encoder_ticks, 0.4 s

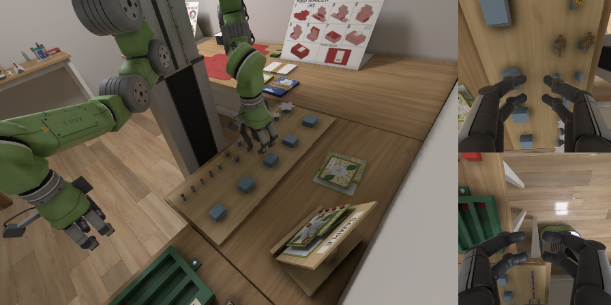R joints 56 -26 94 44 120 150 -118, 300 -515 910, 0 4 -100, -100 -1 0, 22, tips 18 -19 131, 18 19 130, -18 19 131, -18 -19 130. L joints -42 -29 96 34 44 -129 82, 377 -54 859, 1 5 -100, -99 11 0, 26, tips 18 21 146, 18 -21 147, -18 -21 146, -18 21 147. Torso joints 676. Base. Camera 731 -429 1312, -60 43 -67, 70 69 -18
2686,1750,3122,2544,3409,3752,710,22,18,-19,131,18,19,130,-18,19,131,-18,-19,130,1572,1716,3145,2440,2550,578,2978,26,18,21,146,18,-21,147,-18,-21,146,-18,21,147,676,0,0,2048

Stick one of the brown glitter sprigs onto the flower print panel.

2686,1750,3122,2545,3409,3752,711,22,18,-20,131,18,19,130,-18,19,130,-18,-19,130,1497,1659,3144,2514,2576,549,3106,26,18,21,146,18,-21,146,-18,-21,146,-18,21,146,676,0,0,2048
